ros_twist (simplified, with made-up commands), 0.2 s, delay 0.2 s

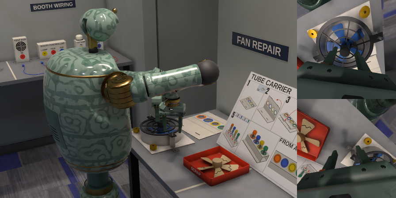R 343 -89 139, -1 0 -100, -69 73 1, 58. L 388 111 118, 0 0 -100, 63 78 1, 55. Base. Camera -536 -1469 911, 45 82 -36, 87 -50 -4

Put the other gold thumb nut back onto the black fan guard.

right_twist: {linear: {x: -0.090, y: 0.169, z: -0.008}, angular: {x: 0.00, y: 0.00, z: 0.00}}
right_gripper: {position: 0.058}
left_twist: {linear: {x: -0.125, y: 0.178, z: 0.001}, angular: {x: 0.00, y: 0.00, z: 0.04}}
left_gripper: {position: 0.055}
cmd_vel: {linear: {x: 0.000, y: 0.000}, angular: {z: 0.00}}
